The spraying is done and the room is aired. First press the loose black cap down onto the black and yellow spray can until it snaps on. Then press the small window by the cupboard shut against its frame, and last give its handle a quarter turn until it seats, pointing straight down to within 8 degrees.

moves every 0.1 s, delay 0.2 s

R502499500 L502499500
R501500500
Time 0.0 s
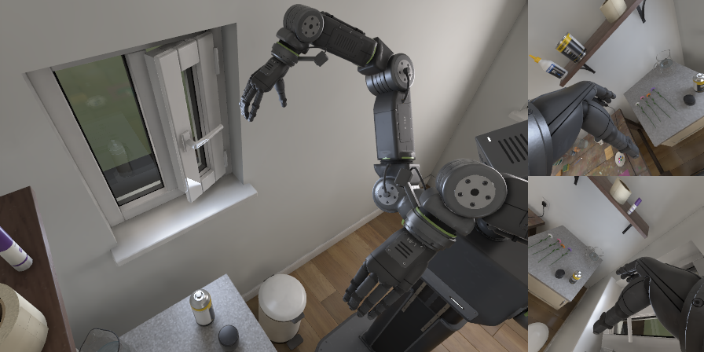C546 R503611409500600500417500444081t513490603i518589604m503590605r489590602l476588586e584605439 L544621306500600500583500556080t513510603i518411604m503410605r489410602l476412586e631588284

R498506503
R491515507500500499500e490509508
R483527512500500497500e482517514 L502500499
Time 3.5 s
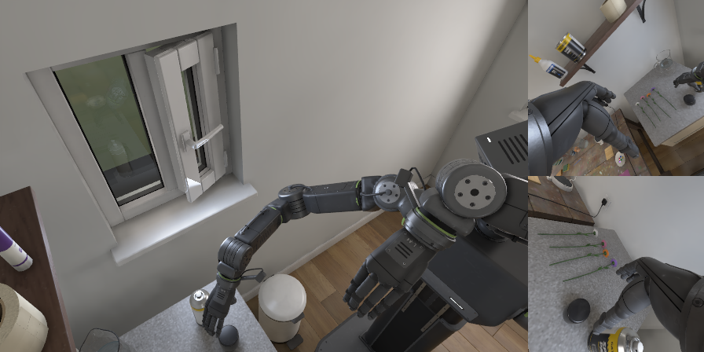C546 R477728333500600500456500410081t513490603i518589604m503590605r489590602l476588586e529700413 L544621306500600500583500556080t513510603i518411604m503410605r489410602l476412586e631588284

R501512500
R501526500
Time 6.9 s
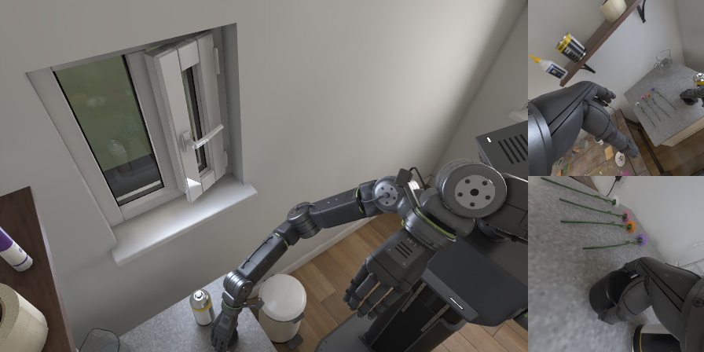C546 R476775334500600500456500410056t513507605i518576605m503576605r490572602l477573592e537714405 L544621306500600500583500556080t513510603i518411604m503410605r489410602l476412586e631588284

R501471500l500498500
R499454501i500480499r500497500
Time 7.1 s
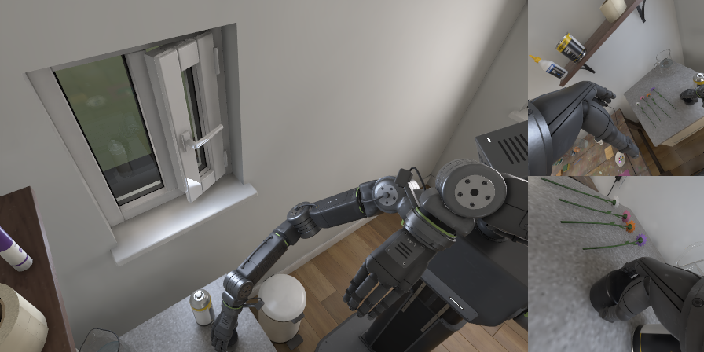C546 R476773334500600500456500410054t513508605i517575605m503575605r490571602l477572592e537714406 L544621306500600500583500556080t513510603i518411604m503410605r489410602l476412586e631588284

R498441503t502529494r500495500
R497433504
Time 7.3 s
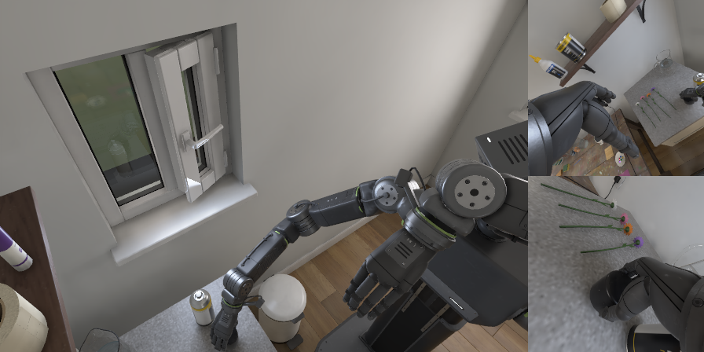C546 R476768334500600500456500410054t513508605i517574605m503574605r490570602l477571592e536712408 L544621306500600500583500556080t513510603i518411604m503410605r489410602l476412586e631588284

R496429505
R495428505
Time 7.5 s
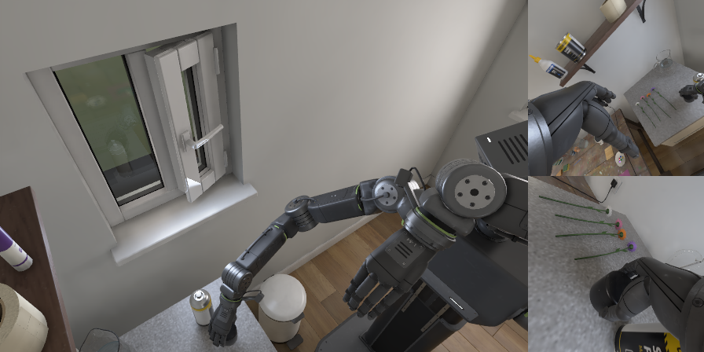C546 R475758335500600500456500410053t513508605i518574605m503574605r489569602l477571592e535709410 L544621306500600500583500556080t513510603i518411604m503410605r489410602l476412586e631588284

R492429507
R485437514
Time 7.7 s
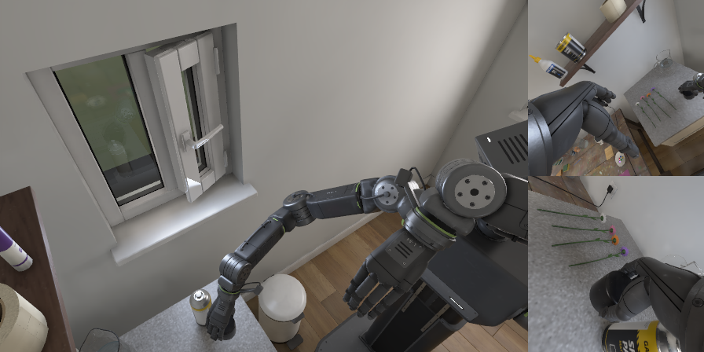C546 R474744336500600500456500410053t514508605i518574605m503574605r489568602l477571592e532705413 L544621306500600500583500556080t513510603i518411604m503410605r489410602l476412586e631588284

R475448522
R467466529
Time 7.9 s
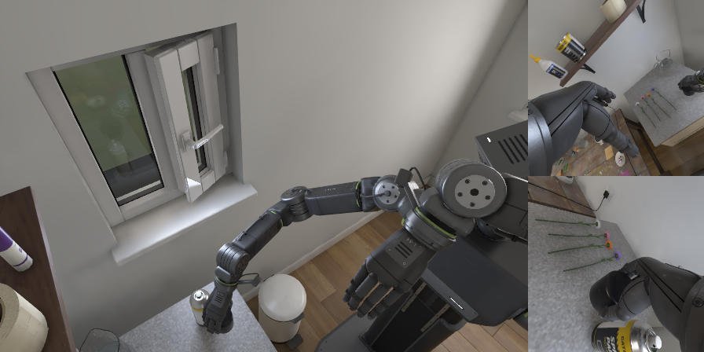C546 R471734338500600500456500410053t514508605i518574605m503574605r489568602l477571592e530701414 L544621306500600500583500556080t513510603i518411604m503410605r489410602l476412586e631588284

R461481533
R462492533t500529494r500498500
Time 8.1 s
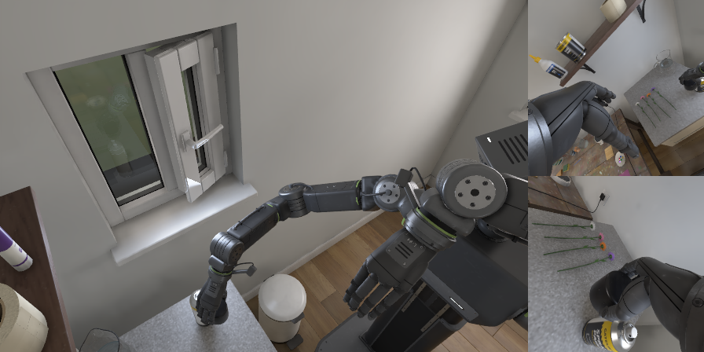C546 R467729342500600500456500410053t514508605i518574605m503574605r489568602l477571592e528698414 L544621306500600500583500556080t513510603i518411604m503410605r489410602l476412586e631588284

R466497529
R478499520
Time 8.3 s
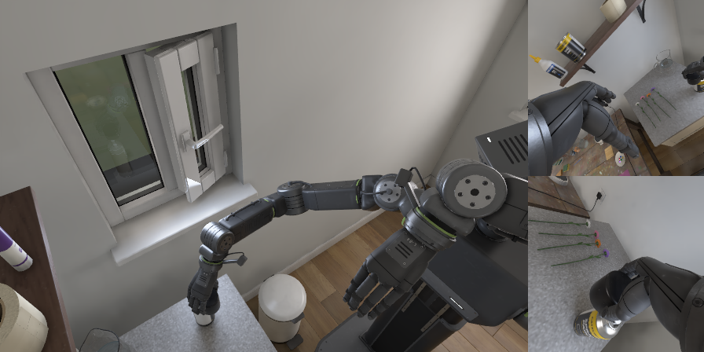C546 R459727349501600500456500410053t513508605i518574605m503574605r489569602l477571592e527696413 L543621306500600500583500556080t513510603i518411604m503410605r489410602l476412586e631588284

R489499511
hold
